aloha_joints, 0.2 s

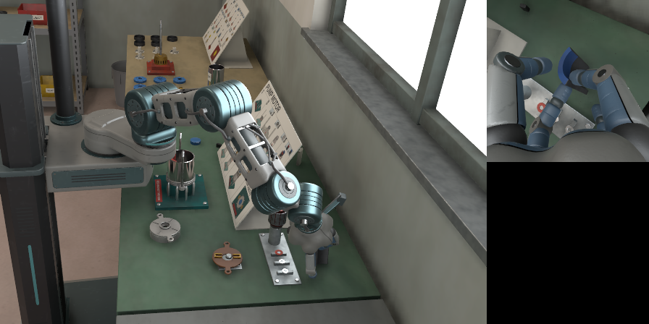R joints 51 11 60 75 -52 47 89, 529 -379 66, 37 45 -81, -26 -79 -55, 96, tips 0 -43 157, 17 0 158, 0 72 158, -5 0 152. Torso joints 581. Base. Camera 31 -1373 919, 25 83 -50, 97 -24 8
[0.886, 0.184, 1.039, 1.313, -0.911, 0.823, 1.558, 0.60, 0.000, -0.043, 0.157, 0.017, 0.000, 0.158, 0.000, 0.072, 0.158, -0.005, 0.000, 0.152, 0.581, 0.000, 0.000, 0.000]

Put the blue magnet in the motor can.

[0.885, 0.183, 1.042, 1.310, -0.909, 0.823, 1.559, 0.60, 0.000, -0.043, 0.157, 0.007, 0.000, 0.153, 0.000, 0.072, 0.158, 0.004, 0.000, 0.147, 0.581, 0.000, 0.000, 0.000]
